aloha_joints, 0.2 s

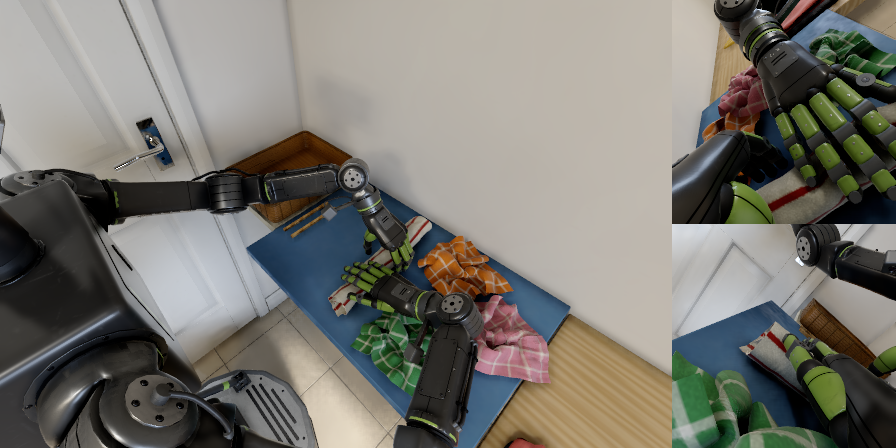R joints 38 41 -41 80 109 -77 -81, 453 -153 -12, -2 37 -93, -11 92 37, 29, tips 56 104 74, 27 143 96, 4 153 102, -18 144 97, -40 123 85. L joints 62 0 -54 58 71 -73 -42, 540 -93 29, 0 1 -100, -9 100 1, 72, tips 15 -3 124, 21 -90 125, 4 -90 126, -12 -91 121, -27 -91 109. Torso joints 366. Base. Camera 150 -405 669, 44 54 -72, 75 -66 -4
[1.083, 0.004, -0.949, 1.007, 1.242, -1.266, -0.741, 0.75, 0.015, -0.003, 0.124, 0.021, -0.090, 0.125, 0.004, -0.090, 0.126, -0.012, -0.091, 0.121, -0.027, -0.091, 0.109, 0.662, 0.708, -0.711, 1.404, 1.905, -1.337, -1.416, 0.31, 0.056, 0.104, 0.074, 0.027, 0.143, 0.096, 0.004, 0.153, 0.102, -0.018, 0.144, 0.097, -0.040, 0.123, 0.085, 0.366, 0.000, 0.000, 0.000]

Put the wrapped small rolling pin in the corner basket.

[1.074, 0.000, -0.951, 0.996, 1.238, -1.255, -0.753, 0.75, 0.015, -0.003, 0.124, 0.021, -0.091, 0.125, 0.004, -0.090, 0.126, -0.012, -0.090, 0.122, -0.027, -0.093, 0.108, 0.668, 0.705, -0.722, 1.396, 1.893, -1.340, -1.400, 0.30, 0.056, 0.104, 0.074, 0.027, 0.144, 0.096, 0.004, 0.153, 0.101, -0.018, 0.145, 0.097, -0.041, 0.117, 0.092, 0.366, 0.000, 0.000, 0.000]
